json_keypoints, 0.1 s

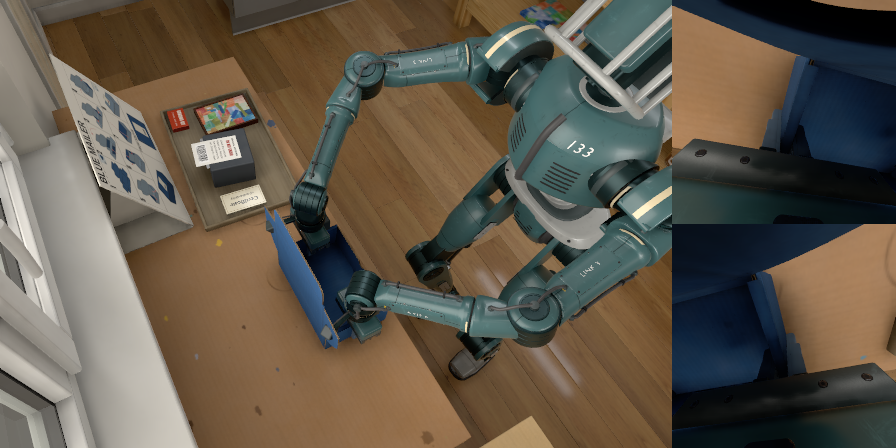R 552 -172 23, -1 1 -100, -1 -100 -1, 9. L 558 58 23, 0 0 -100, 0 -100 0, 9. Base. Camera 865 383 1156, -30 -44 -85, -88 48 6
{"right": {"points": [552.8, -172.7, 143.4, 551.8, -157.4, 23.5, 551.6, -186.6, 23.3]}, "left": {"points": [558.2, 58.3, 142.7, 558.1, 43.7, 22.7, 558.0, 72.9, 22.7]}, "base": [0.0, 0.0, 0.000]}

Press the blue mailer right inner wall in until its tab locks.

{"right": {"points": [560.6, -179.5, 140.3, 559.3, -165.0, 20.4, 559.0, -192.9, 20.3]}, "left": {"points": [564.6, 51.2, 140.6, 565.4, 37.6, 20.6, 565.2, 65.1, 20.6]}, "base": [0.0, -0.1, 0.000]}
